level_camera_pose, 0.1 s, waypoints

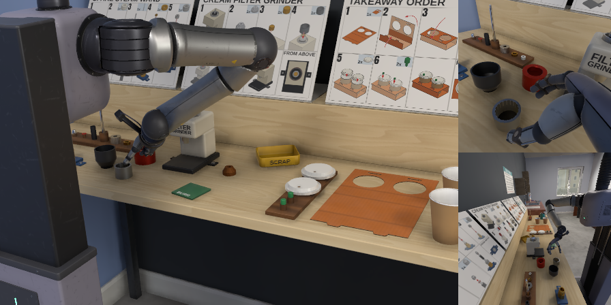R -272 538 1457, -63 74 23, 34 0 94, 62, tips 12 2 104, 20 76 105, 5 76 105, -8 34 56. Base. Camera 603, -2 35 94, 100 5 0
R432635614437574523534500594062t500500500i500500500m500500500r500500500 B500500500

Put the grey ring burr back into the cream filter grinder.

R430637615437575523534500594057t500505500i500497500m500497500r500500499 B500501500
